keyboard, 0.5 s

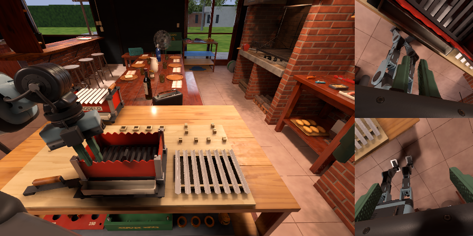R 338 191 154, 0 100 0, 96 0 -29, 110. L -222 310 261, 18 98 -9, 90 -12 41, 15. Base. Head 17 34. Camera 525, 0 57 83, 100 0 0

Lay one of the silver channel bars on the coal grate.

L> d18 r11 s1 i5 e15 j5
